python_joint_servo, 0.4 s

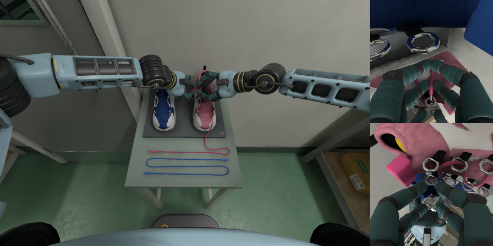R joints 97 53 -111 107 -78 19 28, 565 -66 973, 43 71 -56, -79 1 -61, 11, tips 19 -14 131, 19 14 131, -19 14 131, -19 -14 131. L joints 97 27 -110 94 -110 37 69, 598 -10 931, 48 -44 -76, 83 -4 55, 0, tips 19 6 130, 19 -6 130, -19 -9 132, -19 9 132. Torso joints 681. Base. Head 0 55. Camera 142 -1 1370, 56 0 -83, 0 -100 0
right.servo_j([1.697, 0.925, -1.930, 1.869, -1.359, 0.326, 0.485])
right.gripper.move(0.011)
right.move_thumb(0.019, -0.014, 0.131)
right.move_index(0.019, 0.014, 0.131)
right.move_middle(-0.019, 0.014, 0.131)
right.move_ring(-0.019, -0.014, 0.131)
left.servo_j([1.690, 0.478, -1.917, 1.633, -1.916, 0.640, 1.211])
left.gripper.move(0.000)
left.move_thumb(0.019, 0.006, 0.130)
left.move_index(0.019, -0.006, 0.130)
left.move_middle(-0.019, -0.009, 0.132)
left.move_ring(-0.019, 0.009, 0.132)
torso.move(0.681)
base.move(0.000, 0.000, 0.000)
head.move(0.001, 0.959)

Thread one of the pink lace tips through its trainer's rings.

right.servo_j([1.684, 0.919, -1.924, 1.856, -1.350, 0.325, 0.468])
right.move_index(0.019, 0.014, 0.132)
right.move_middle(-0.019, 0.015, 0.131)
left.servo_j([1.686, 0.475, -1.908, 1.636, -1.914, 0.631, 1.213])
left.move_thumb(0.019, 0.001, 0.128)
left.move_index(0.019, 0.003, 0.127)
left.move_middle(-0.019, 0.002, 0.126)
left.move_ring(-0.019, -0.002, 0.127)
